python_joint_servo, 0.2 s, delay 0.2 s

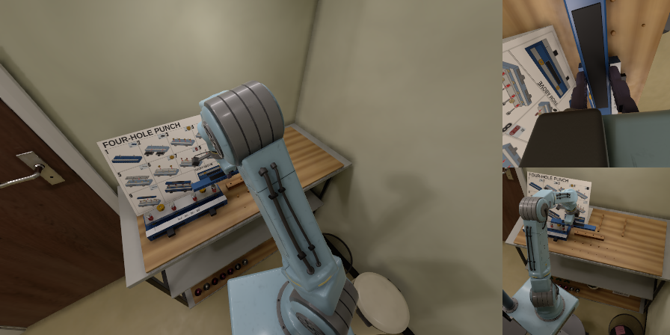R joints -39 29 -24 102 -8 60 68, 523 170 135, 2 -9 -100, -94 -33 1, 30. Torso joints 472. Head -12 45. Camera 20 168 642, 69 -14 -71, -20 -98 0
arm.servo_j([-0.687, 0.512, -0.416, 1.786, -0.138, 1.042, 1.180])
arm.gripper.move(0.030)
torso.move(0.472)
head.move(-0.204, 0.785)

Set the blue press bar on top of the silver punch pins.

arm.servo_j([-0.874, 0.502, -0.407, 1.749, -0.172, 1.116, 1.358])
arm.gripper.move(0.000)
head.move(-0.202, 0.786)
